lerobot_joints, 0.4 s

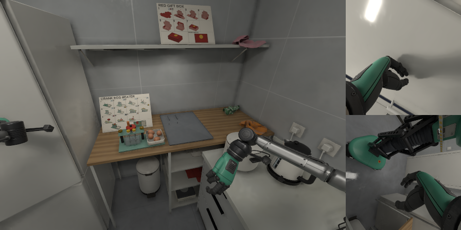R joints 57 49 -66 88 108 -83 -139, 446 -154 1061, 34 42 -84, -91 38 -17, 49, tips 15 14 125, 24 78 125, 6 79 126, -10 40 66, -21 39 59. L joints 100 70 -119 76 13 -70 82, 527 686 1212, 4 72 -70, -56 -56 -61, 7, tips 15 -37 125, 24 -56 125, 6 -63 128, -10 -40 66, -21 -39 60. Torso joints 456. Base. Head 0 28. Camera 92 0 1543, 88 0 -47, 0 -100 0
{"right_j1.pos": 57.2, "right_j2.pos": 49.4, "right_j3.pos": -66.0, "right_j4.pos": 87.9, "right_j5.pos": 108.3, "right_j6.pos": -82.6, "right_j7.pos": -139.1, "right_grip.pos": 51, "right_thumb_x.pos": 15.3, "right_thumb_y.pos": 14.4, "right_thumb_z.pos": 124.6, "right_index_x.pos": 23.6, "right_index_y.pos": 77.9, "right_index_z.pos": 124.9, "right_middle_x.pos": 6.3, "right_middle_y.pos": 78.5, "right_middle_z.pos": 125.5, "right_ring_x.pos": -9.9, "right_ring_y.pos": 40.0, "right_ring_z.pos": 65.8, "right_little_x.pos": -21.3, "right_little_y.pos": 39.1, "right_little_z.pos": 59.5, "left_j1.pos": 99.8, "left_j2.pos": 70.2, "left_j3.pos": -118.6, "left_j4.pos": 76.4, "left_j5.pos": 13.5, "left_j6.pos": -69.7, "left_j7.pos": 82.2, "left_grip.pos": 8, "left_thumb_x.pos": 15.2, "left_thumb_y.pos": -37.1, "left_thumb_z.pos": 124.7, "left_index_x.pos": 23.6, "left_index_y.pos": -56.4, "left_index_z.pos": 125.4, "left_middle_x.pos": 6.4, "left_middle_y.pos": -62.6, "left_middle_z.pos": 127.5, "left_ring_x.pos": -10.0, "left_ring_y.pos": -40.1, "left_ring_z.pos": 66.3, "left_little_x.pos": -21.0, "left_little_y.pos": -38.8, "left_little_z.pos": 59.7, "t1.pos": 455.5, "forward.pos": 0.0, "left.pos": 0.0, "turn_left.pos": 0.0, "pan.pos": -0.1, "tilt.pos": 28.0}

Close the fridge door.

{"right_j1.pos": 57.4, "right_j2.pos": 48.9, "right_j3.pos": -66.1, "right_j4.pos": 87.4, "right_j5.pos": 108.2, "right_j6.pos": -82.7, "right_j7.pos": -139.0, "right_grip.pos": 51, "right_thumb_x.pos": 15.3, "right_thumb_y.pos": 13.7, "right_thumb_z.pos": 124.6, "right_index_x.pos": 23.8, "right_index_y.pos": 77.7, "right_index_z.pos": 125.0, "right_middle_x.pos": 6.3, "right_middle_y.pos": 78.6, "right_middle_z.pos": 125.5, "right_ring_x.pos": -9.9, "right_ring_y.pos": 39.9, "right_ring_z.pos": 65.5, "right_little_x.pos": -20.8, "right_little_y.pos": 39.1, "right_little_z.pos": 59.1, "left_j1.pos": 93.8, "left_j2.pos": 68.6, "left_j3.pos": -116.6, "left_j4.pos": 62.9, "left_j5.pos": 5.0, "left_j6.pos": -51.4, "left_j7.pos": 99.8, "left_grip.pos": 5, "left_thumb_x.pos": 15.1, "left_thumb_y.pos": -37.2, "left_thumb_z.pos": 124.7, "left_index_x.pos": 23.7, "left_index_y.pos": -56.5, "left_index_z.pos": 125.1, "left_middle_x.pos": 6.0, "left_middle_y.pos": -56.8, "left_middle_z.pos": 125.5, "left_ring_x.pos": -10.1, "left_ring_y.pos": -40.0, "left_ring_z.pos": 66.1, "left_little_x.pos": -21.5, "left_little_y.pos": -38.8, "left_little_z.pos": 59.7, "t1.pos": 455.5, "forward.pos": -0.1, "left.pos": -0.3, "turn_left.pos": 0.0, "pan.pos": -0.1, "tilt.pos": 28.0}
